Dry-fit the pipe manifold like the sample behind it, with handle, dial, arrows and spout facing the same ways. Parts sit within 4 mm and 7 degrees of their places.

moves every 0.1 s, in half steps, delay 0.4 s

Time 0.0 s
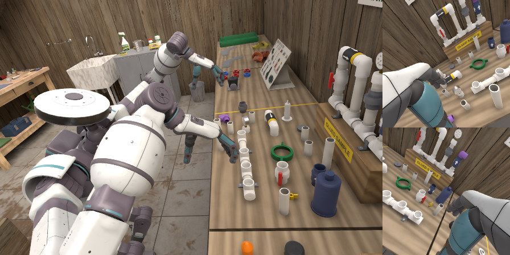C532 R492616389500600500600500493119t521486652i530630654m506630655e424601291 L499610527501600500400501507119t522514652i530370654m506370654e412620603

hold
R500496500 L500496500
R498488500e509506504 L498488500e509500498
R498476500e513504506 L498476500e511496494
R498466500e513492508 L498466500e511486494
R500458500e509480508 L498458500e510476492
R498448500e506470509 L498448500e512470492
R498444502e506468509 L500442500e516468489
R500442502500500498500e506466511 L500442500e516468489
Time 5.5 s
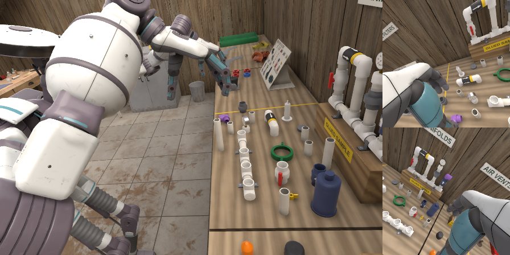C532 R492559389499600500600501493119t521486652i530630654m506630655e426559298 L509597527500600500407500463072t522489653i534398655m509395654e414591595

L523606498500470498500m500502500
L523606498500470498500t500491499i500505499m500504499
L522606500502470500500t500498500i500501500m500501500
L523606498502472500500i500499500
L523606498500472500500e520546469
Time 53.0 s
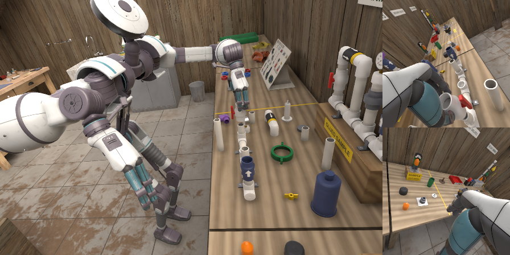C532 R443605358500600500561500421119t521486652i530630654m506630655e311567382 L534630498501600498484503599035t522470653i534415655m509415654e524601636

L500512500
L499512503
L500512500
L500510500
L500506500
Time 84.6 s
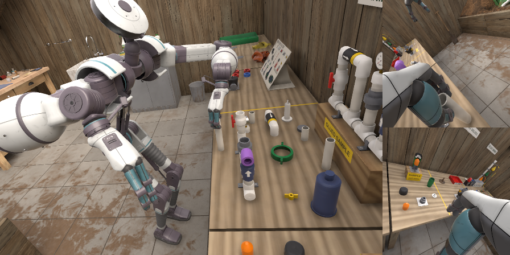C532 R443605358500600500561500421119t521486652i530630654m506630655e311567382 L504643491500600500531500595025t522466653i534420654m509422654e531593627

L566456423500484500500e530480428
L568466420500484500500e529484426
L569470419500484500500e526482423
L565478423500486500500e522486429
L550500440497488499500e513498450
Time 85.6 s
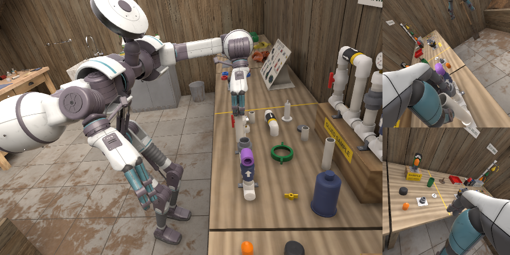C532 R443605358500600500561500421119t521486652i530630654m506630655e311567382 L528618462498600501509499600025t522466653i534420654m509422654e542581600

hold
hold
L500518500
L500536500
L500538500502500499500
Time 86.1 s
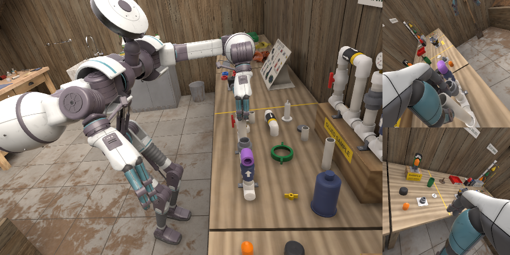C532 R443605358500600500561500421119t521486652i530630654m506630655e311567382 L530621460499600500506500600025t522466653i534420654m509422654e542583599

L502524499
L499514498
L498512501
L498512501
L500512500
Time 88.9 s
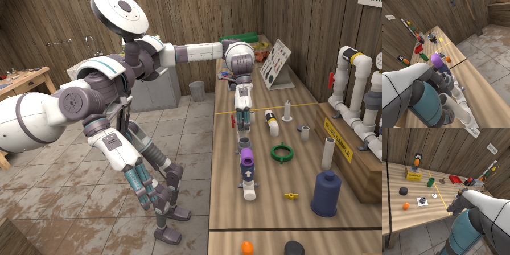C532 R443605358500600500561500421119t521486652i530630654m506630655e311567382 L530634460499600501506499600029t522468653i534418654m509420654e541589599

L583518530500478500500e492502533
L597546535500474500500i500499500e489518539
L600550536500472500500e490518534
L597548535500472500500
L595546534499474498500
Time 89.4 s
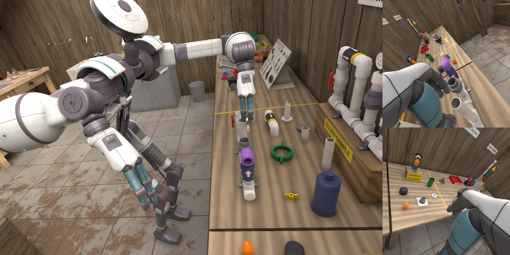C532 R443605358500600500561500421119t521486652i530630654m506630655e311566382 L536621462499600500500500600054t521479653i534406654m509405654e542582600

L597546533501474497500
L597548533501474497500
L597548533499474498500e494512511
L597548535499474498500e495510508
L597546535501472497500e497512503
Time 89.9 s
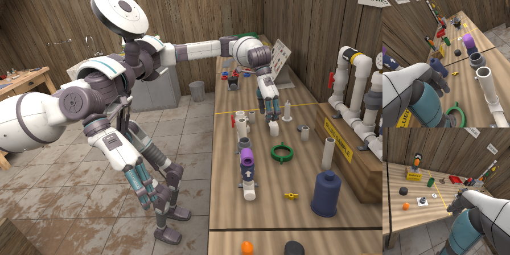C532 R443605358500600500561500421119t521486652i530630654m506630655e311567382 L561633470498600500477500597055t521480653i534405654m509404654e539587609

L595548534501472497500e499518498
L596546531499472498500e500516494
L594548532499474498500
L587554531501476497500
L572558526501478497500
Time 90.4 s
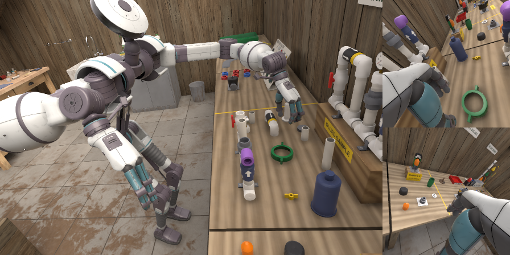C532 R443605358500600500561500421119t521486652i530630654m506630655e311567382 L588646480499600500452499588055t521480653i534405654m509404654e538592610

L544538513501484497500
hold
L499498498
hold
hold
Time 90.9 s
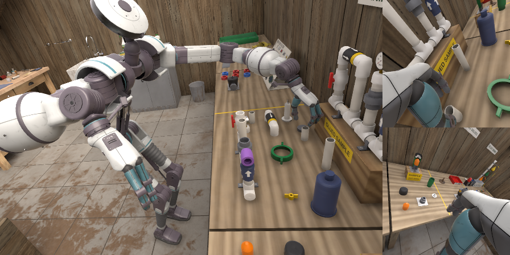C532 R443605358500600500561500421119t521486652i530630654m506630655e311567382 L608658487499600500436499577055t521480653i534405654m509404654e538596608

hold
L504538505t500497500i500503500m500503500
L505574507t500493500i500506500m500507500e495528498
L503588507t500490500i500509500m500510500e494534496
L503568503t500490500i500510500m500511500e495528493
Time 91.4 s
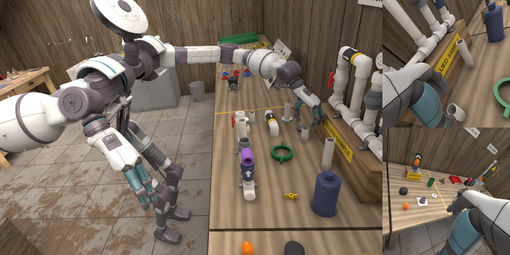C532 R443605358500600500561500421119t521486652i530630654m506630655e311567382 L610660487500600500434499575055t521480653i534405654m509404654e538597607

L500538500t500491500i500511500m500511500e497516497
Lt500492500i500506500m500505500
Lt500497500i500499500m500505500
L500500500t500499499i499501499m500501499
Lt501493498i499505499m500504498
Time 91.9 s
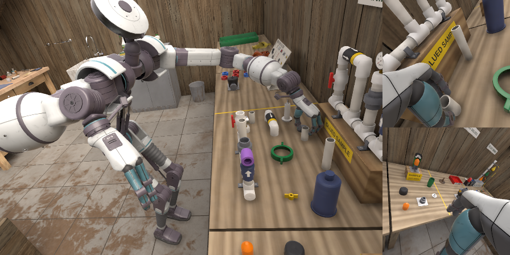C532 R443605358500600500561500421119t521486652i530630654m506630655e311567382 L611674489499600500434499575035t521470653i534414654m509415654e537603606

Lt501491498i499507499m500505498
Li499505499
Lt501490498i499506499m500505499
hold
hold
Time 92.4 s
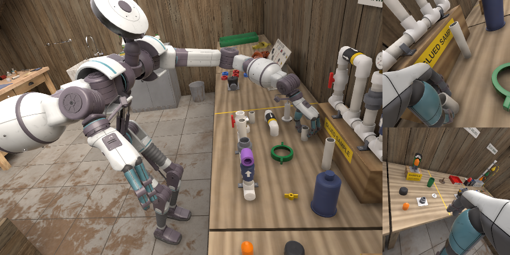C532 R443605358500600500561500421119t521486652i530630654m506630655e311567382 L611676488500600500434499575027t521467653i534419654m509420654e537604606

hold
L500462500500502500500
L494424496500506500500
L473402480497510499500t501489497i500507498m499505498
L446416465500512500500t501490498i500506498e506464504
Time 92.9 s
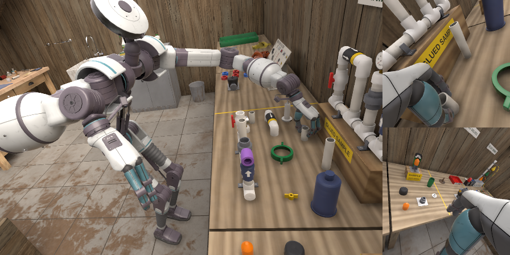C532 R443605358500600500561500421119t521486652i530630654m506630655e311567382 L611676488500600500434499575026t521466653i533419655m509421655e537604606

L425428452501514502500t501489498e506466500
L418436444501516502500t501487497i499507498m500506498e507474491
L412448444501516502500t501486496i498508498e506480489
L414446443500514500500t501485496m500507497e509478484
L414446443498514501500e509478479
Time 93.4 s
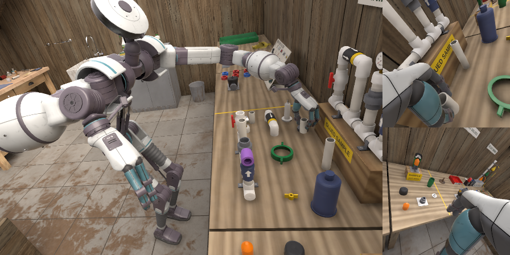C532 R443605358500600500561500421119t521486652i530630654m506630655e311567382 L606660485500600500438500579025t521466653i534420655m509421654e538598608

L411448442499516503500
L411444442501516502500
L411446442501516502500
L413446442501514502500t501487497i499508498m500505498e513478461
L414446443499514503500t501489497i499507498e512474459
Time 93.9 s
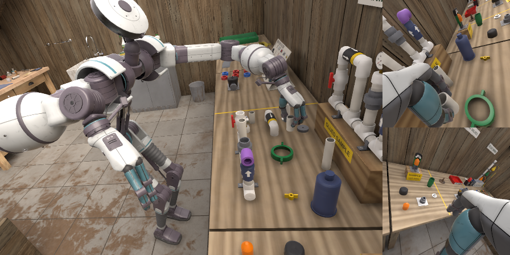C532 R443605358500600500561500421119t521486652i530630654m506630655e312567382 L584646471500600500449500586024t521465653i534420655m509422654e540591605

L414446443500514500500t501491498m500504499e512474454
L414446443500516500500e511474451
L413448442501516502500t501490498i499506499e511476444
L414446443499516503500e508472443
L411448442499514503500t501489497
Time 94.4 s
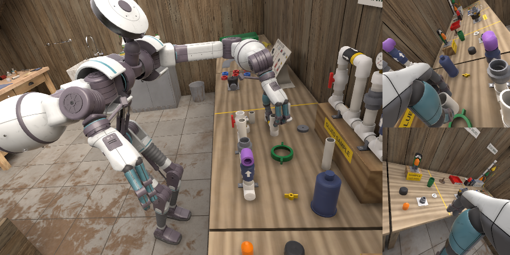C532 R443605358500600500561500421119t521486652i530630654m506630655e312567382 L561632457500600500461500592025t521466653i534419655m509422654e542586595

L414452445500514500500
L434480457500512500500t501489498i499507498
L457510472500508500500m500505498
L480520486499504503500
hold
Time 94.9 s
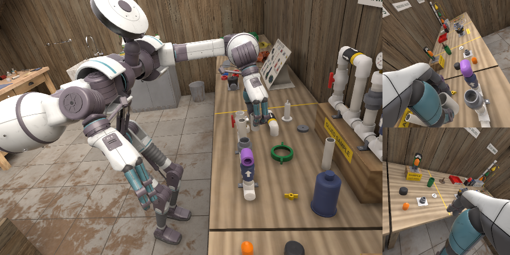C532 R443605358500600500561500421119t521486652i530630654m506630655e312567382 L538618442499600500474500596025t521466653i534420655m509422654e545579581

Lt501487497i499507498
hold
L498502501
L499520498
L500538496e499516498
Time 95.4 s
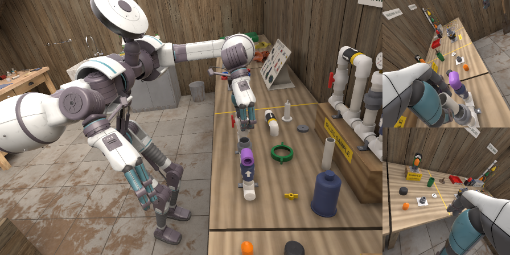C532 R443605358500600500561500421119t521486652i530630654m506630655e311567382 L528617436499600500480500598025t521466653i534420655m509422654e545580573

L501540497501500502500e499514498
L502526499
L500516500
L500512500
L500510500
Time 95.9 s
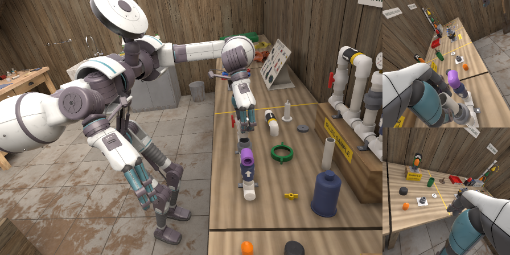C532 R443605358500600500561500421119t521486652i530630654m506630655e311567382 L527621435499600500480500598025t521466653i534420655m509422654e545581574

L500512500
L500508500
hold
hold
hold
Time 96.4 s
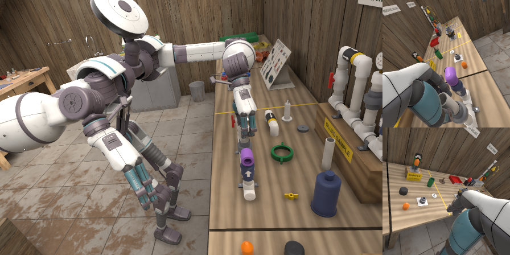C532 R443605358500600500561500421119t521486652i530630654m506630655e311567382 L528626435498600500480500598025t521466653i534420655m509422654e545584574

L500508500
L500518500
L500524500
L500520500
L500512500
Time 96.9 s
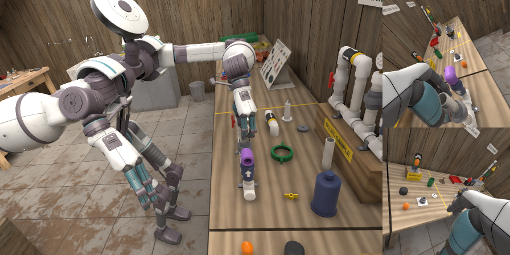C532 R443605358500600500561500421119t521486652i530630654m506630655e311567382 L528627435498600500480500598025t521466653i534420655m509422654e545584574

hold
Lt501486496i499508498m500506498
Lt502485496
Lt501489497i499506498m500504498
L500502500t500496499i499502499m500502499
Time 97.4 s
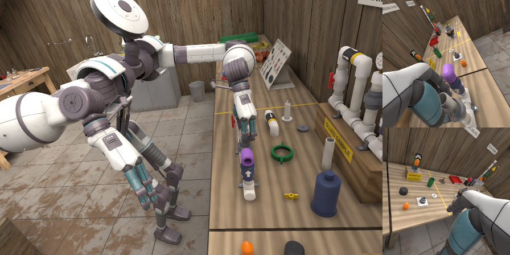C532 R443605358500600500561500421119t521486652i530630654m506630655e311567382 L528631435498600500480500598025t521466653i534420655m509422654e544587574

L500500500t500501500i500499500m500499500
L500498500
Lt500501500i500499500m500499500
L500498500i500499500m500499500
L500492500t500503500i500497500m500497500
L500472500t500507500i500493500m500491500
L501450502t500510500i500491500m500489500
L504432509500494500500t500506500e503456507
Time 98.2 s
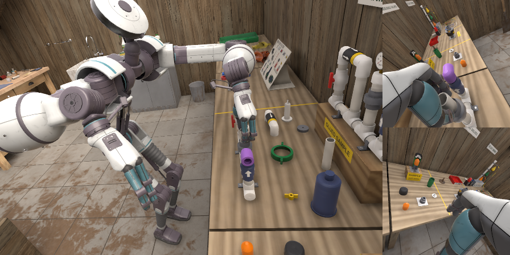C532 R443605358500600500561500421119t521486652i530630654m506630655e311567382 L528630435498600500480500598029t521468653i534418655m509420654e544587574

L504432522500486500500t500502500m500496500
L509456550500476500500
L513492577502468499500
L518512590502462499500
L516516590500462500500e491498581
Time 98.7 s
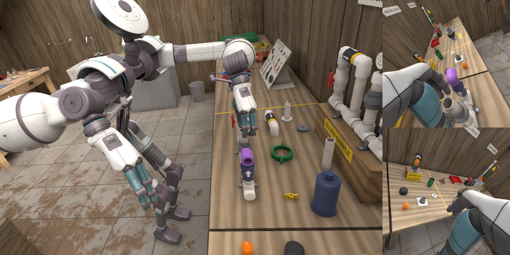C532 R443605358500600500561500421119t521486652i530630654m506630655e311567382 L528622436498600500479500598047t521477653i534409655m509409654e545582574

L516516590500462500500
L515514589502462499500
L515518589502462499500
L515518589502462499500e483500571
L516516590502464499500
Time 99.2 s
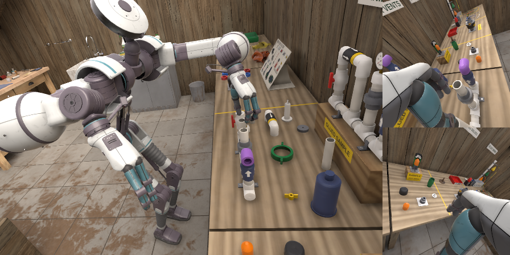C532 R443605358500600500561500421119t521486652i530630654m506630655e311567382 L532618456498600499450500586048t521477653i534408655m509408654e543578595

L516514590504464499500
L515516589504462499500
L515518589502462499500e476502559
L515520589503462501500e475502561
L515522589503462501500e473504558
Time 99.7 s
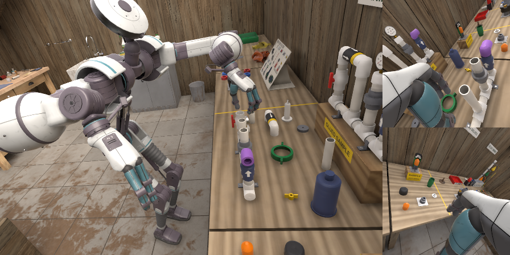C532 R443605358500600500561500421119t521486652i530630654m506630655e311567382 L536622477499600498426501567048t521477653i534408655m509408654e539579610

L514528587503462501500e473508551
L514534585502462499500e472510550
L514542580502462499500
L514550574502464499500
L512562564503464501500
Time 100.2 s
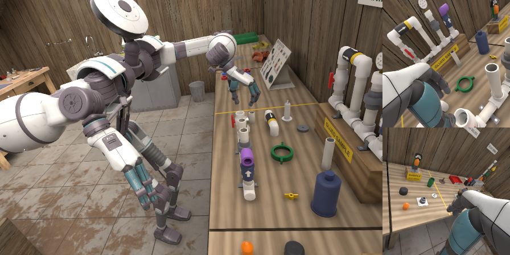C532 R443605358500600500561500421119t521486652i530630654m506630655e311567382 L540627500499600498408500539048t521477653i534408655m509408654e533581626

L510572552503462501500e488530509
L506582536504462499500e499536492
L504582520504466499500e507538480
L501556508502478499500
L501522502
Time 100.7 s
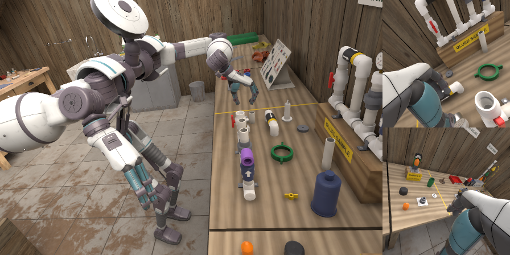C532 R443605358500600500561500421119t521486652i530630654m506630655e311567382 L543638519500600498400500507048t521477653i534408655m509408654e526586638

hold
hold
L496538501500502500500t500498500i499502500m500502500
L495574504500504500500t500495500i499505500m500505500
L496588506i500505500e490536502
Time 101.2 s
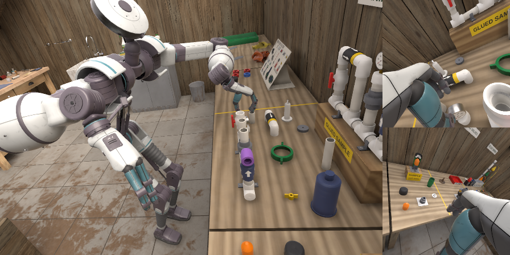C532 R443605358500600500561500421119t521486652i530630654m506630655e311567382 L545653525500600499401500483048t521477653i534408655m509408654e526593636

L501568502t500496500i500505500m500505500e495524498
L500540500500500500500t500497500i500505500m500505500
Lt500497500i500505500m500505500
Lt500497500i500505500m500505500
Lt500497500i500505500m500505500
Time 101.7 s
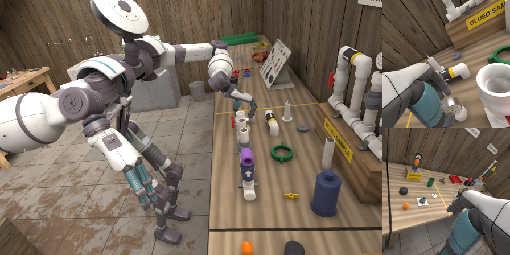C532 R443605358500600500561500421119t521486652i530630654m506630655e311567382 L544665526500600500401500485040t521473653i533412655m509412654e524598637

L500500500t500496500i500505500m500505500
Lt500496500i500506500m500505500
Lt500496500i500506500m500505500
Lt500496500i500506500m500505500
Lt501500500i500502500m500501500
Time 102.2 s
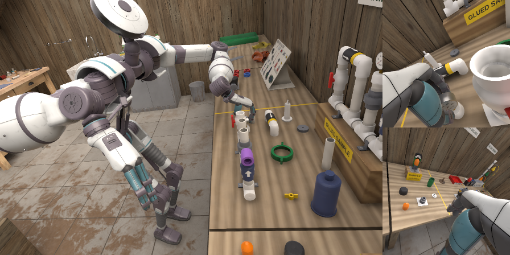C532 R443605358500600500561500421119t521486652i530630654m506630655e311567382 L544670526500600500401500485028t521468653i534420655m509420654e524600636

Lt501494498i499503498m500502498
Lt501487496i499505497m499505497
Lt501483496i499508497m499507497
hold
hold
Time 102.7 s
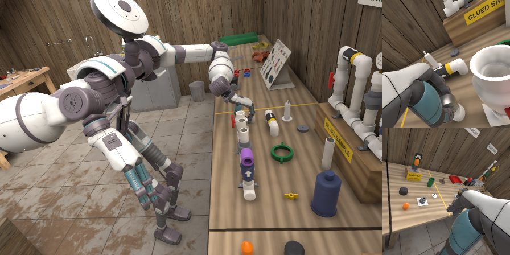C532 R443605358500600500561500421119t521486652i530630654m506630655e311567382 L544670526500600500401500485020t521466653i534426655m509425655e524600636

L503462501
L504424505500502500500
L507396506500504500500e501450514
L508390503500504500500e504444511
L509384495500504500500e509446501
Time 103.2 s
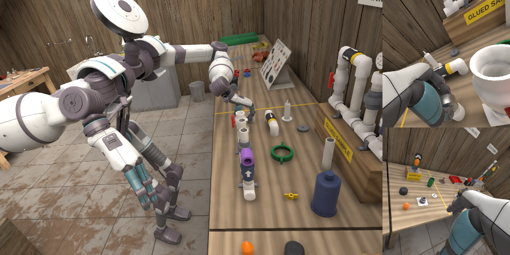C532 R443605358500600500561500421119t521486652i530630654m506630655e311567382 L544670526500600500401500485017t521463653i534426655m509426654e524600636

L506386483500504500500e515450490
L505392468501504502500e526454466
L505398453503506501500e534458450
L504406438502506499500e540460433
L501414425500506500500e543444423
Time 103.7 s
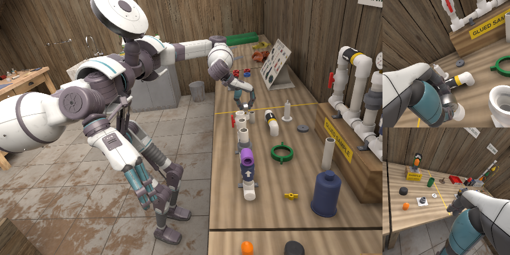C532 R443605358500600500561500421119t521486652i530630654m506630655e311567382 L545646526501600500401500487017t521463653i534426655m509425654e525589639

L499424415500504500500e542414415
L496432407500504500500e537400406
L492440402500504500500e529396403
L490452397500506500500e522402401
L489456395499506498500e515412395
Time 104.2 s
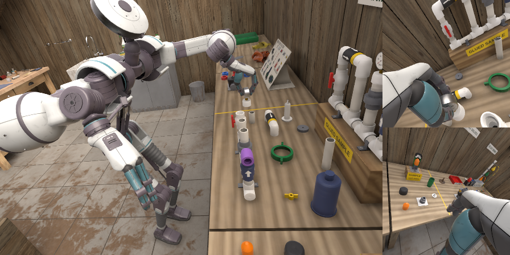C532 R443605358500600500561500421119t521486652i530630654m506630655e312567382 L546620514500600500400500492017t521463653i534426655m509425654e533577626

L486462394499506498500e514442392
L484466393e513466390
L484468393500504500500e504456395
L481468391500506500500e493438393
L479468392499506498500e490448397
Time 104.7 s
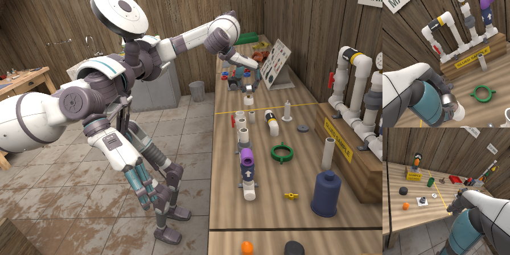C532 R443605358500600500561500421119t521486652i530630654m506630655e312567382 L544606488501600501400501496017t521463653i534426655m509425654e540552600

L476470394497506499500e490472397
L476470394e488482397
L470476396497504499500e483484397
L462486403499506498500e483490406
L459514434e489504433
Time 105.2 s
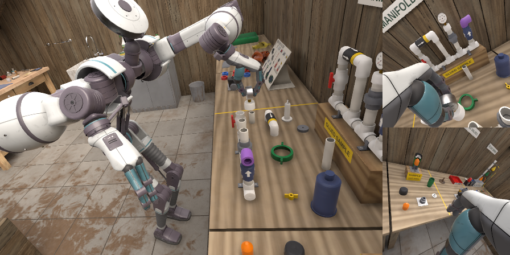C532 R443605358500600500561500421119t521486652i530630654m506630655e312567382 L538597458501600502400501501017t521463653i534426655m509425654e540538567

L462538470e498518462
L476534494498502501500e503514490
Le502506499
L501502504
hold
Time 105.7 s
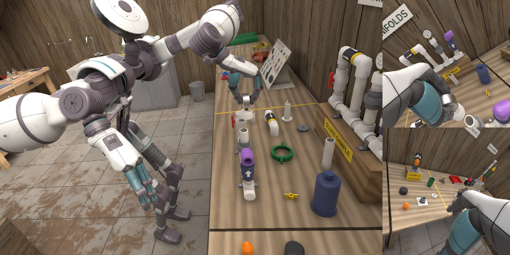C532 R443606357500600500561500421119t521486652i530630654m506630655e312567382 L530594436502600501400502505017t521463653i534426655m509425654e536537548

L499504498
L501522497501500502500
L504540499
L504540500
L503526501
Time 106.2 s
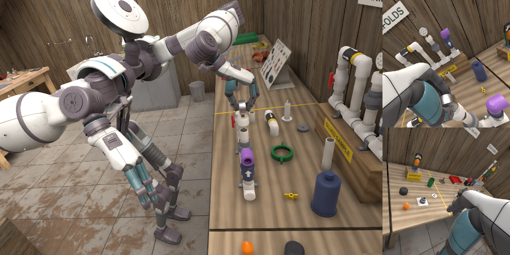C532 R443605358500600500561500421119t521486652i530630654m506630655e311567382 L528599436501600501400501505017t521463653i534426655m509425654e537539546

L500514500
L498510501
L498510501
L500512500
hold
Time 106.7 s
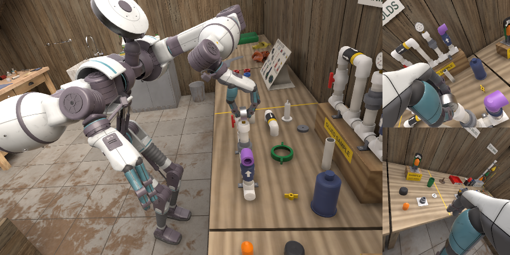C532 R443605358500600500561500421119t521486652i530630654m506630655e311567382 L528606435500600501400500505017t521463653i534426655m509425654e538544546

hold
Le499492503
hold
hold
L498512501
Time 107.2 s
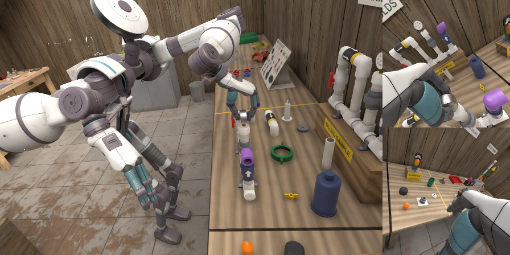C532 R443605358500600500561500421119t521486652i530630654m506630655e311567382 L528609435500600501400500505017t521463653i534426655m509425654e538545545

L500520500
L500524500
L500516500
L500510500
hold
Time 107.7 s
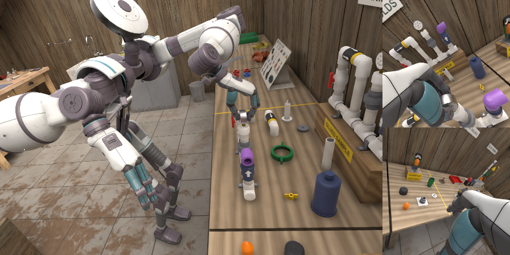C532 R443605358500600500561500421119t521486652i530630654m506630655e311567382 L528609435500600501400500505017t521463653i534426655m509425654e538544545

L500510500501500502500
hold
hold
L501508502t502489497i498506498m500505498
L501506502t501496499i499502499m500502499
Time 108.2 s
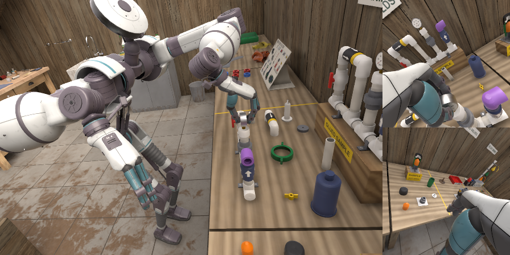C532 R443605358500600500561500421119t521486652i530630654m506630655e311567382 L528612435501600501400501505017t521463653i534427654m509426654e538546545

L500504500t500501500i501500500m500499500
L500502500i501499500
Li500499500m500499500
L500496500t500501500i500499500m500499500
L500474500t500503500i500497500m500497500
L501450502t500507500i500491500m500491500e496470506
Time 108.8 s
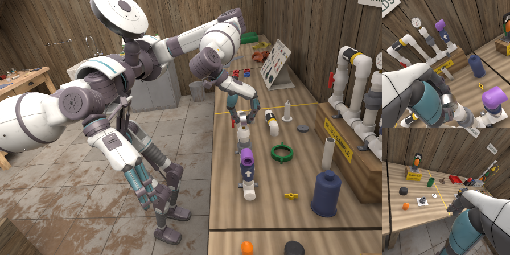C532 R443605358500600500561500421119t521486652i530630654m506630655e311567382 L528612435500600501400500505020t521465653i534425655m509424654e538547545

L504434511500504500500t500509500i500488500m500489500e493458522
L506438526500510500500t500510500i499487500m500488500
L514478557500516500500t501510500i499488500m500489500
L524522585500522500500
L530552600498526501500t500503500i500496500e523538626
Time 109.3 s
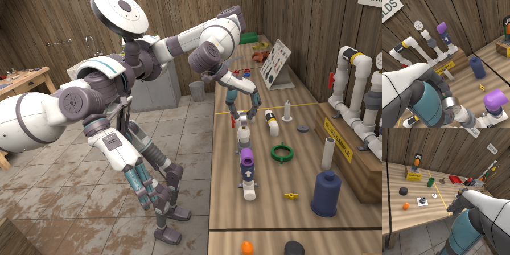C532 R443605358500600500561500421119t521486652i530630654m506630655e311567382 L528606436500600501400500506032t521470653i534419655m509418654e538544546

L529556602498526501500t500499500e513534632
L526554599500526500500t500499500e506536631
L522554596501526502500e500544631
L522552596501526502500e491542637
L526554599501526502500e481542634
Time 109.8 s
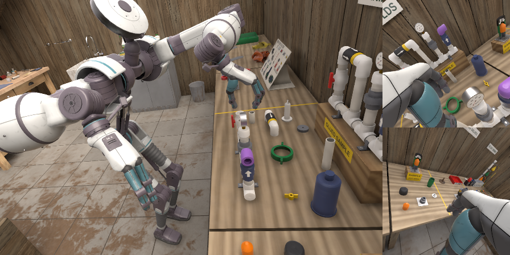C532 R443605358500600500561500421119t521486652i530630654m506630655e311567382 L533606453501600500403500523056t521481653i533405655m509405654e541544566

L526556599500526500500e474546637
L526554599498524501500e464546634
L525552598499524503500e456542629
L525552598501526502500e448538625
L525554598500526500500e441538618
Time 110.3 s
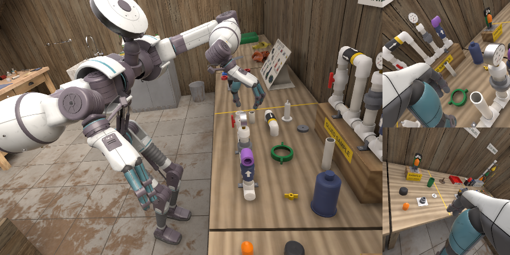C532 R443606358500600500561500421119t521486652i530630654m506630655e311566382 L539620478500600501411500545055t522480653i533404655m509405654e540554600

L525554598500526500500e435532613
L525554598498526501500e429528605
L526554599499526503500
L526552599501526502500
L525554598500526500500
